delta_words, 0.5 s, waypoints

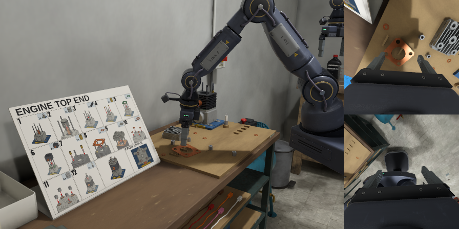R 725 88 1335, 0 100 0, 96 0 29, 110. L 49 377 1028, -8 99 9, 14 -8 99, 91. Base. Camera 1298, 0 27 96, 100 0 0

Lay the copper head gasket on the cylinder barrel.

R right 0 tipaway 0 L away 1 tipnear 3 cw 38 tipleft 3 B500500500
